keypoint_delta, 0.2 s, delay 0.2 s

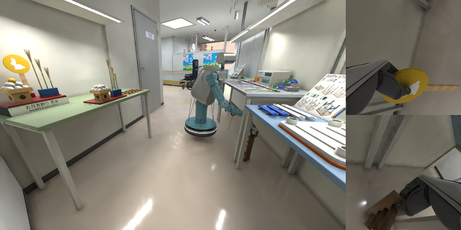R 836 705 1152, 0 100 6, 40 5 -92, 6, tips 15 33 124, 22 54 125, 5 55 125. L 880 689 1723, 19 88 44, -90 -2 43, 3, tips 14 -35 124, 19 -53 126, 4 -54 125. Base. Camera 1036, -1 37 93, 100 1 0

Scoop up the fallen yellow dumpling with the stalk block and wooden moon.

R492499518502500495497499506t505529488i497476487m500490495 L500499500503501498495501502t501476490i500516493m500507496
